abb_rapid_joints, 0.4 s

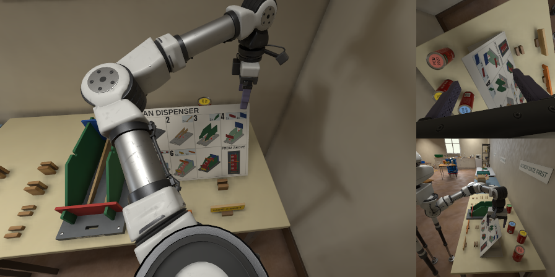R joints -31 108 76 93 71 103 33, 718 -163 325, 0 1 -100, -99 17 1, 92. Torso joints 661. Base. Head -5 48. Camera 248 -7 651, 67 -6 -74, -9 -100 0
MoveAbsJ [-30.5,107.7,75.9,92.9,71.0,102.9,32.9], vmax, fine, tool0;
g_MoveTo 91.8;
Set_torso [660.6];
Set_base [0.0,0.0,0.0];
Set_head [-5.1,48.0];

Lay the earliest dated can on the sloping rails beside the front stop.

MoveAbsJ [-30.6,107.7,75.9,92.9,71.0,102.9,33.0], vmax, fine, tool0;
Set_base [-10.4,-37.6,0.0];
Set_head [-5.2,48.0];
